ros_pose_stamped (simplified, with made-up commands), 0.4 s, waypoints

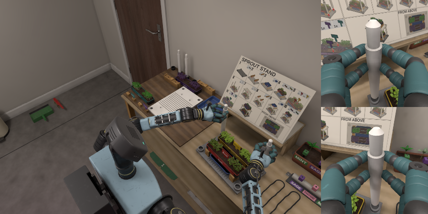R 669 -213 236, 95 23 -23, 24 -97 1, 16, tips 19 -14 130, 19 18 130, -19 18 130, -19 -14 130. L 698 80 237, 88 -42 -23, -44 -90 -2, 15, tips 19 15 130, 19 -17 131, -19 -17 131, -19 15 130. Base. Camera -89 -519 1254, 38 60 -70, 78 -61 -10
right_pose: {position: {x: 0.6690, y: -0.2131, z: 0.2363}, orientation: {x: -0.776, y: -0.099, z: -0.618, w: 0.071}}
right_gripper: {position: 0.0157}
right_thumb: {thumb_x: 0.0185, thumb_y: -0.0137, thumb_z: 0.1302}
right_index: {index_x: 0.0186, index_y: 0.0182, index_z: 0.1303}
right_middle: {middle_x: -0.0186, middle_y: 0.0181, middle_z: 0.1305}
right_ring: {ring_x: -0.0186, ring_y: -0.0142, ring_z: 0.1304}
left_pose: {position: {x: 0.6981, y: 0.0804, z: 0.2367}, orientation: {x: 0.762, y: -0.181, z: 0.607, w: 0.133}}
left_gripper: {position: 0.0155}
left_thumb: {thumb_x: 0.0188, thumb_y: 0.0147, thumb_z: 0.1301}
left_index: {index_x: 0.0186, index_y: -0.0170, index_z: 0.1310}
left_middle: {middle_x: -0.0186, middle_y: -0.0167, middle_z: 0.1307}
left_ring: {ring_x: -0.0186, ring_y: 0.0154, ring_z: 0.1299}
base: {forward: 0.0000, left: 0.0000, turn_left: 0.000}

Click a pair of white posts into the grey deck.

right_pose: {position: {x: 0.6687, y: -0.2138, z: 0.2223}, orientation: {x: -0.777, y: -0.099, z: -0.618, w: 0.071}}
right_gripper: {position: 0.0011}
right_thumb: {thumb_x: 0.0184, thumb_y: 0.0225, thumb_z: 0.1069}
right_index: {index_x: 0.0186, index_y: -0.0335, index_z: 0.0794}
right_middle: {middle_x: -0.0186, middle_y: -0.0337, middle_z: 0.0791}
right_ring: {ring_x: -0.0186, ring_y: 0.0348, ring_z: 0.0812}
left_pose: {position: {x: 0.6990, y: 0.0817, z: 0.2222}, orientation: {x: 0.762, y: -0.180, z: 0.608, w: 0.130}}
left_gripper: {position: 0.0006}
left_thumb: {thumb_x: 0.0185, thumb_y: -0.0225, thumb_z: 0.1053}
left_index: {index_x: 0.0186, index_y: 0.0348, index_z: 0.0762}
left_middle: {middle_x: -0.0186, middle_y: 0.0340, middle_z: 0.0774}
left_ring: {ring_x: -0.0186, ring_y: -0.0339, ring_z: 0.0838}
base: {forward: 0.0001, left: 0.0002, turn_left: 0.000}
